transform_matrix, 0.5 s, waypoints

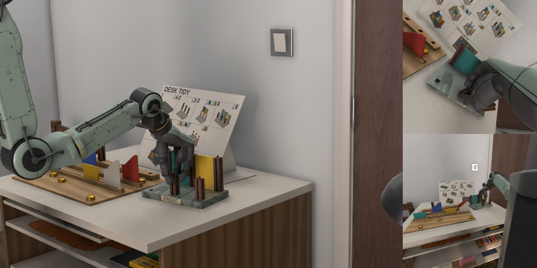R 471 300 74, 0 -2 -100, 66 75 -2, 22, tips 19 34 148, 31 75 150, 8 75 150, -14 51 67. Base. Camera 451 -1491 581, 6 98 -21, 100 -6 -4
matrix: -0.754 0.657 0.003 0.471 0.657 0.754 -0.024 0.300 -0.018 -0.016 -1.000 0.074; gripper: 0.022; thumb: 0.019 0.034 0.148; index: 0.031 0.075 0.150; middle: 0.008 0.075 0.150; ring: -0.014 0.051 0.067
base: 0.000 0.000 0.000

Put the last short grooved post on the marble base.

matrix: -0.754 0.657 0.003 0.471 0.657 0.754 -0.024 0.300 -0.018 -0.016 -1.000 0.084; gripper: 0.030; thumb: 0.019 0.032 0.149; index: 0.031 0.080 0.150; middle: 0.008 0.081 0.150; ring: -0.013 0.048 0.078
